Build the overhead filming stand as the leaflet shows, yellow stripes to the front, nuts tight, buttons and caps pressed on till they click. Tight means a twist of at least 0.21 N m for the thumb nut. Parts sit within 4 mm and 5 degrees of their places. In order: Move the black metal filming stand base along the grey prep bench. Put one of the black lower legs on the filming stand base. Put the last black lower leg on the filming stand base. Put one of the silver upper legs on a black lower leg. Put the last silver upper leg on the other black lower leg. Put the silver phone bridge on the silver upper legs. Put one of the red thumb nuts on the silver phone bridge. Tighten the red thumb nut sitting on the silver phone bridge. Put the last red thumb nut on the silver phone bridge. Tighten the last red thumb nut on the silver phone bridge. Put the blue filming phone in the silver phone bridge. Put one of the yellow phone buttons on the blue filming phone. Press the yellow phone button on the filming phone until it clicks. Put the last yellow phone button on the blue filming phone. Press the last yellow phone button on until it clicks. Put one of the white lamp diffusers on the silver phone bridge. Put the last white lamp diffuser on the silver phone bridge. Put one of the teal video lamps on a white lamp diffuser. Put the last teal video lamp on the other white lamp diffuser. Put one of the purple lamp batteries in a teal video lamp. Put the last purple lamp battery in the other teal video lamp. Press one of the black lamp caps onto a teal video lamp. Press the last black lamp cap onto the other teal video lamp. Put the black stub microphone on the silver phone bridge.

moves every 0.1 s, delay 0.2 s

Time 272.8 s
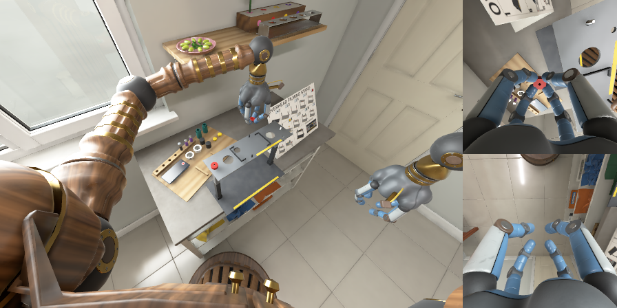C552 R621638306500600500519500598038t500471679i528500679m500529678r472500679e673575215 L527624399500600500588500453020t500519678i520500677m500480678r480500678e429571365

L542474483500497499500e543484501
L542475483
L534483485t500486493i482500490m499520489r520500489
L520495490t500489495i486500493m499515492r515500492
L508507496t500488493i484500491m499517490r517500490
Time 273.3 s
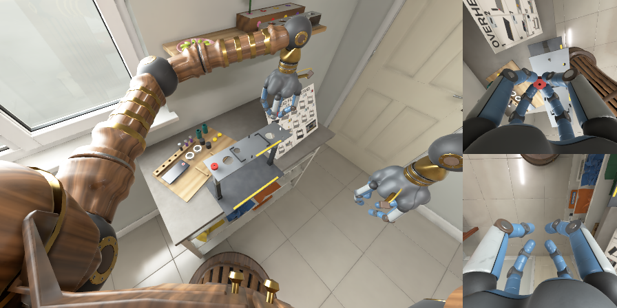C552 R621639306500600500519500598038t500471679i528500679m500529678r472500679e673576215 L551609390500600500592500461020t500519678i520500677m500480678r480500678e453559366

L501517498t500489494i487500493m499515492r515500492
L499519498m499514493r514500493
Re500501503 L499515498t500490495i488500494e502507500
L499508499m499514493r513501493e502502500
L499502499500499500500
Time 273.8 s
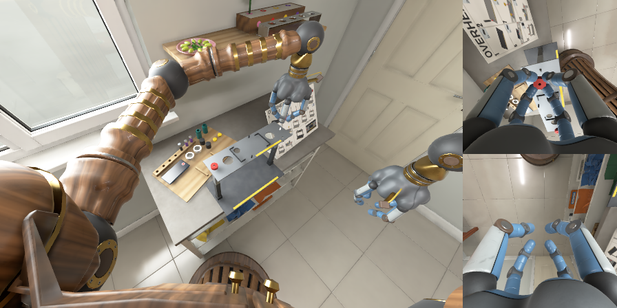C552 R621639306500600500518500598038t500471679i528500679m500529678r472500679e673576215 L556615389500600500592500461020t500519678i520500678m500480678r480500678e455563366

hold
Lt500491495i489500494m499513493
hold
Lr512500493
hold
